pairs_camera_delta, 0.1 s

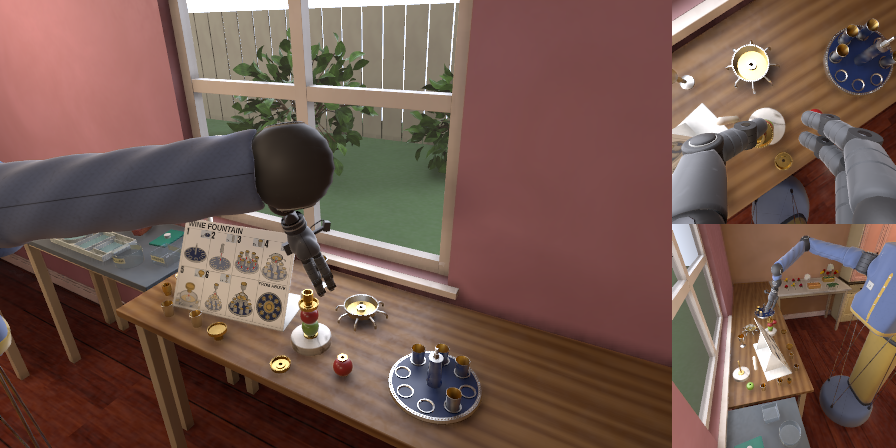R -42 153 1188, 32 80 51, 37 39 -85, 43, tips 0 -34 177, 15 32 178, -15 32 178. Base. Camera 898, -4 -90 -44

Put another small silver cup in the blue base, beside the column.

position x=-56 y=-5 z=+15 rotation rx=-0.3 ry=-3.4 rz=-1.0 grip=-1 thumb thumb_x=+0 thumb_y=+0 thumb_z=+0 index index_x=+0 index_y=+0 index_z=+0 middle middle_x=+0 middle_y=+1 middle_z=+0 | base forward=+0 left=+0 turn_left=+0.0
